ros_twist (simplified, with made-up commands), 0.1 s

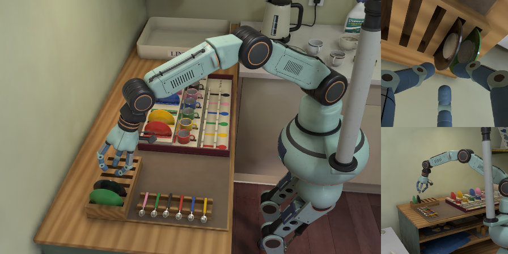R 638 387 158, 35 20 -91, 0 98 22, 28, tips 0 -22 147, 19 11 146, -19 11 147. Base. Camera 315 1126 940, 9 -77 -63, -99 -12 0

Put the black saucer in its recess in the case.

twist: {linear: {x: 0.002, y: 0.037, z: -0.055}, angular: {x: -0.01, y: -0.03, z: 0.00}}
gripper: {position: 0.028}
thumb: {thumb_x: 0.000, thumb_y: 0.000, thumb_z: 0.000}
index: {index_x: 0.000, index_y: 0.000, index_z: 0.000}
middle: {middle_x: 0.000, middle_y: 0.000, middle_z: 0.000}
cmd_vel: {linear: {x: 0.000, y: 0.000}, angular: {z: 0.00}}
